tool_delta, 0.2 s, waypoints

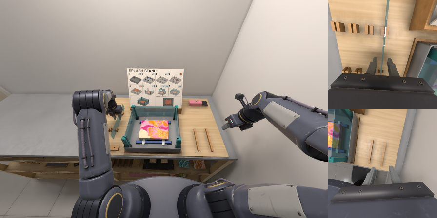R 329 469 313, -7 97 25, 97 0 26, 40. L -357 664 524, 0 100 0, 100 0 -2, 30. Base. Head 0 47. Camera 731, 0 73 68, 100 0 0

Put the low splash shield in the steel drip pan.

R500500500 L500500514500500500500 B500500500
